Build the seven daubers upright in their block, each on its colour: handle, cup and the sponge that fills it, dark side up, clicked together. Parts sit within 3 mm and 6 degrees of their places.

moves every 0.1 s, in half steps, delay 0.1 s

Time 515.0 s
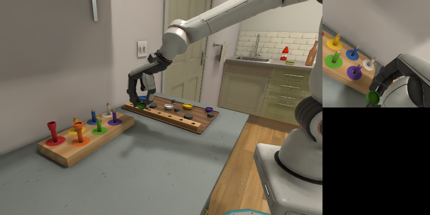C522 R480565418499600502417498556026t522542676i533591678m509590677r485561579l469559573e605466376

R406492452500480503500
R409494454500484503500
R412496454498486503500
R424498461498488503500
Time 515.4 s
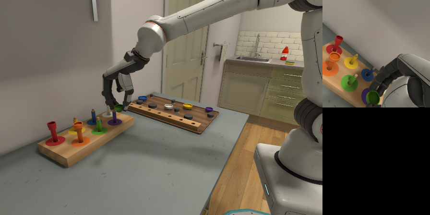C522 R460563407498600502410498544026t522542676i533591678m509590677r485561579l469559573e590471377

R439500468499490504500
R460502479
R476502489
R488502496
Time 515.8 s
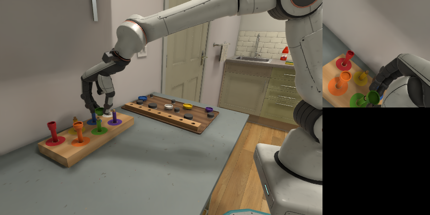C522 R446563400498600502407497537026t522542676i533591678m509590677r485561579l469559573e580476377

R497498500499498502500
hold
hold
R504504505
